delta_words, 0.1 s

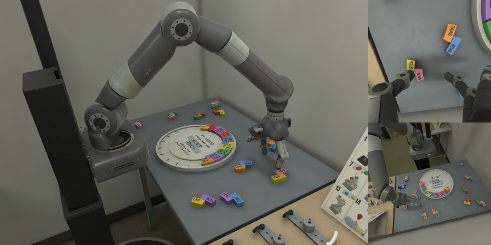R 277 645 886, -1 100 3, -27 -3 96, 72, tips 0 -49 176, 30 124 158, 0 46 178, -30 124 158. Base. Camera 720, -4 47 88, 100 9 0

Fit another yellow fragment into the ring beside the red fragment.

R right 21 down 13 near 31 ccw 3 tipright 1 open 1t500500500i500501499m500500500r500501499
